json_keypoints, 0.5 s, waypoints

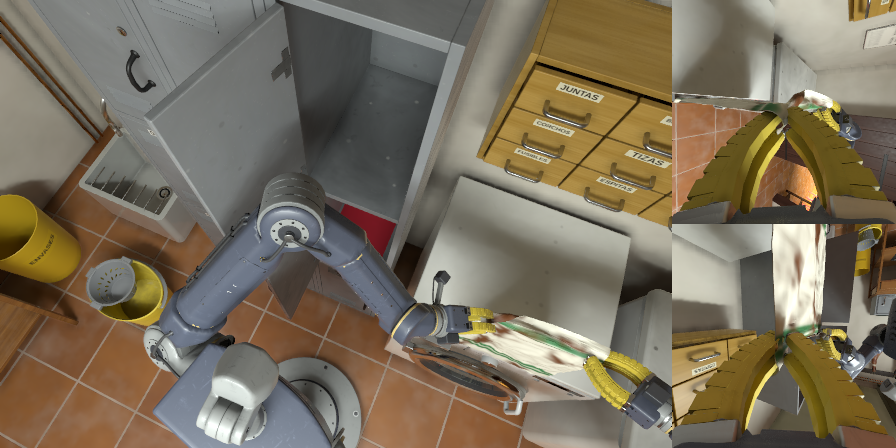R 554 -501 1214, 22 92 -34, -96 26 8, 0. L 480 -280 1225, 57 -66 -50, 27 -42 87, 0. Camera 131 -128 2229, 31 25 -92, 60 -80 -1
{"right": {"points": [527.8, -611.2, 1254.3, 563.6, -504.0, 1212.9, 544.0, -498.7, 1214.6]}, "left": {"points": [411.7, -201.2, 1284.5, 482.6, -284.2, 1233.5, 477.2, -275.8, 1216.2]}}

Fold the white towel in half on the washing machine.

{"right": {"points": [528.3, -612.3, 1252.8, 564.0, -504.7, 1212.3, 544.4, -499.4, 1214.1]}, "left": {"points": [411.2, -201.0, 1283.8, 482.5, -284.2, 1233.7, 477.3, -275.6, 1216.2]}}
